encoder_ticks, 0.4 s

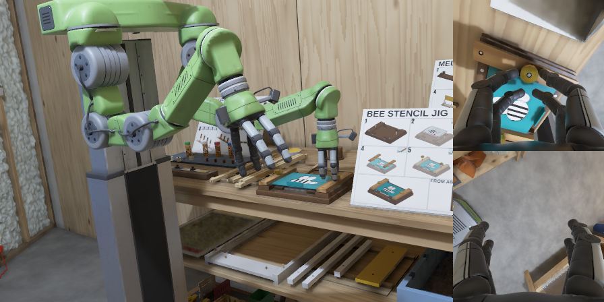R joints 0 -4 82 54 58 -145 86, 580 -197 246, 34 0 -94, 83 -47 30, 126, tips 18 -74 147, 18 74 147, -18 74 147, -18 -74 147. L joints 23 -28 86 48 130 133 -141, 439 351 65, 0 1 -100, 36 -93 -1, 33, tips 19 25 147, 18 -24 147, -18 -13 143, -18 14 144. Torso joints 749. Base. Camera 1096 -904 461, -64 74 -20, 77 63 -10
2048,1999,2984,2659,2708,394,3027,126,18,-74,147,18,74,147,-18,74,147,-18,-74,147,2311,1731,3028,2590,3532,3566,440,33,19,25,147,18,-24,147,-18,-13,143,-18,14,144,749,0,0,2048

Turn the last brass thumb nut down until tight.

2048,1999,2984,2659,2708,394,3027,126,18,-74,147,18,74,147,-18,74,147,-18,-74,147,2307,1739,3015,2601,3523,3578,513,38,19,27,147,18,-27,147,-18,-26,146,-18,26,146,749,0,0,2048
